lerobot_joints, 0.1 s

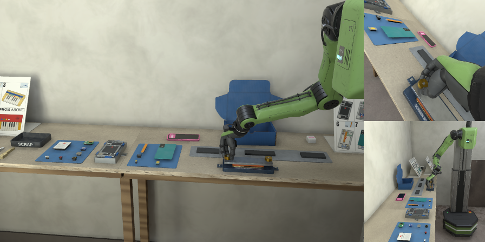R joints -17 37 95 -68 83, 346 -466 50, 1 3 -100, 36 -93 -2, 17, tips 7 30 123, 25 61 125, 6 63 125, -10 41 58. Torso joints 879. Base. Camera 483 880 675, 3 -94 -34, -100 -4 0
{"j1.pos": -16.6, "j2.pos": 37.1, "j3.pos": 94.6, "j4.pos": -68.2, "j5.pos": 83.3, "grip.pos": 18, "thumb_x.pos": 6.6, "thumb_y.pos": 29.9, "thumb_z.pos": 123.2, "index_x.pos": 24.9, "index_y.pos": 61.4, "index_z.pos": 124.7, "middle_x.pos": 5.7, "middle_y.pos": 63.1, "middle_z.pos": 125.0, "ring_x.pos": -9.9, "ring_y.pos": 40.8, "ring_z.pos": 58.2, "t1.pos": 878.8, "forward.pos": 0.0, "left.pos": 0.0, "turn_left.pos": 0.0}

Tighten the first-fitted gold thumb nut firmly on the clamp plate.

{"j1.pos": -14.9, "j2.pos": 36.2, "j3.pos": 94.0, "j4.pos": -72.7, "j5.pos": 86.9, "grip.pos": 2, "thumb_x.pos": 22.0, "thumb_y.pos": 64.4, "thumb_z.pos": 107.8, "index_x.pos": 21.5, "index_y.pos": 47.2, "index_z.pos": 119.3, "middle_x.pos": 5.2, "middle_y.pos": 46.3, "middle_z.pos": 117.5, "ring_x.pos": -9.9, "ring_y.pos": 41.6, "ring_z.pos": 56.6, "t1.pos": 879.0, "forward.pos": 0.1, "left.pos": 0.0, "turn_left.pos": 0.0}
